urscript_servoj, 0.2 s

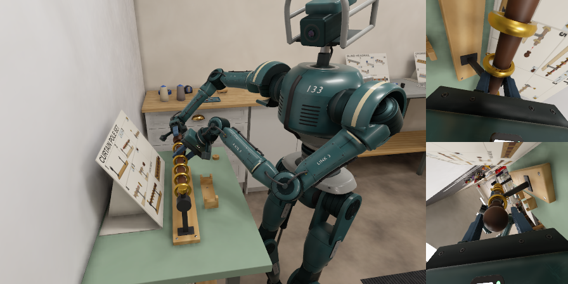R joints 66 81 -107 80 17 76 -27, 405 -365 125, 35 94 1, -25 10 -96, 60. L joints 45 -14 -63 87 12 -75 -42, 458 -232 124, 55 -49 -67, 66 -23 72, 27. Torso joints 480. Base. Camera 763 592 605, -43 -79 -43, -87 49 -1
servoj([1.1441, 1.4190, -1.8757, 1.4013, 0.2927, 1.3339, -0.4785]) # right
rq_move(116) # right
servoj([0.7796, -0.2379, -1.1025, 1.5112, 0.2019, -1.3013, -0.7409]) # left
rq_move(192) # left
set_torso([0.480])
set_base([0.000, 0.000, 0.0000])

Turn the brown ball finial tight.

servoj([1.0899, 1.4242, -1.8072, 1.4045, 0.2693, 1.3232, -0.9646]) # right
servoj([0.7801, -0.2369, -1.1019, 1.5123, 0.2007, -1.3027, -0.7415]) # left
rq_move(255) # left
set_base([0.000, 0.000, -0.0003])
